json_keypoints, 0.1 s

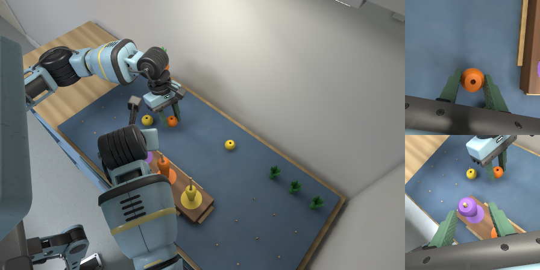R 491 59 183, 21 58 -79, 94 -34 0, 54. L 620 156 57, 5 -32 -95, -98 -19 1, 37. Base. Camera 449 -342 774, 27 47 -84, 88 -47 3
{"right": {"points": [466.1, -10.3, 278.3, 456.0, 71.6, 183.5, 525.9, 46.1, 183.3]}, "left": {"points": [613.1, 194.6, 170.9, 591.5, 151.0, 57.5, 647.7, 161.8, 57.1]}, "base": [0.0, 0.0, 0.000]}

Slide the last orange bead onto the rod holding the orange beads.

{"right": {"points": [495.5, -43.5, 285.9, 488.2, 40.6, 192.8, 557.3, 13.2, 192.3]}, "left": {"points": [604.3, 179.0, 199.9, 583.5, 135.8, 86.5, 637.7, 146.1, 86.1]}, "base": [0.1, -0.1, 0.000]}
